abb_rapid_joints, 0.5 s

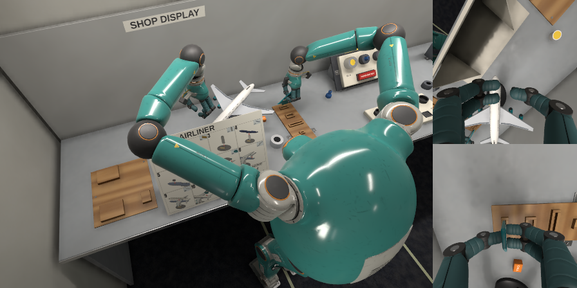R joints 110 67 -109 99 -74 64 56, 483 -255 67, 0 0 -100, -99 16 0, 0, tips 0 -9 129, 12 8 130, -12 8 130. L joints 111 70 -80 99 -70 94 79, 463 216 241, 0 0 -100, 90 43 0, 14, tips 0 16 129, 12 -15 130, -12 -15 130. Torso joints 474. Base. Camera -160 471 930, 54 -28 -80, -49 -87 -3
T_ROB_R: MoveAbsJ [109.8,67.2,-109.5,99.4,-74.2,64.5,56.4], vmax, fine, tool0;
T_ROB_R: g_MoveTo 0.0;
T_ROB_R: Set_thumb [0.0,-9.2,128.8];
T_ROB_R: Set_index [11.5,7.6,130.4];
T_ROB_R: Set_middle [-11.5,7.8,129.7];
T_ROB_L: MoveAbsJ [111.1,69.7,-79.7,98.6,-69.6,94.2,78.9], vmax, fine, tool0;
T_ROB_L: g_MoveTo 14.1;
T_ROB_L: Set_thumb [0.0,16.3,129.3];
T_ROB_L: Set_index [11.5,-15.0,130.3];
T_ROB_L: Set_middle [-11.5,-14.9,130.3];
Set_torso [473.7];
Set_base [0.0,0.0,0.0];

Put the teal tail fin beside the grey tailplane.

T_ROB_R: MoveAbsJ [115.6,63.1,-103.9,95.3,-68.8,73.5,49.3], vmax, fine, tool0;
T_ROB_R: g_MoveTo 0.5;
T_ROB_R: Set_thumb [0.0,1.4,121.5];
T_ROB_R: Set_index [11.5,-1.7,124.6];
T_ROB_R: Set_middle [-11.5,-1.2,124.7];
T_ROB_L: g_MoveTo 14.2;
T_ROB_L: Set_thumb [0.0,16.1,128.8];
T_ROB_L: Set_index [11.5,-15.2,130.1];
T_ROB_L: Set_middle [-11.5,-15.2,130.4];
Set_base [0.1,0.1,0.0];
